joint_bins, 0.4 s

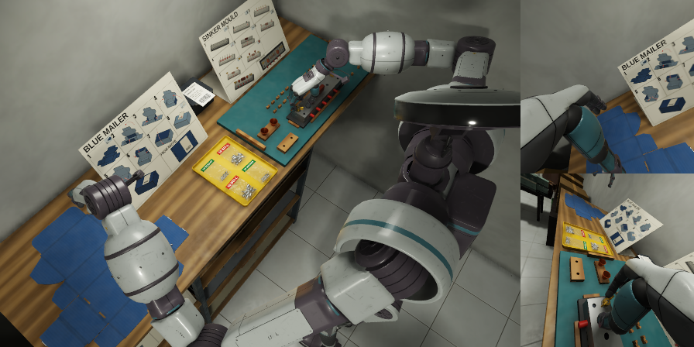R joints -1 75 -7 113 88 -48 -31, 496 -424 90, 0 1 -100, 68 73 1, 20, tips 22 30 153, 23 86 155, 9 54 93. L joints 46 43 -17 102 41 -89 21, 728 372 265, 0 0 -100, -100 0 0, 119, tips 21 13 152, 30 -130 154, 6 -130 154. Torso joints 567. Base. Camera 91 633 1342, 26 -47 -84, -86 -52 3

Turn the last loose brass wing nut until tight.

109 138 142 122 146 136 112 45 128 128 128 127 129 128 128 128 128 128 128 129 129 128 128 128 255 128 128 128 128 128 128 128 128 128 128 128 128 128
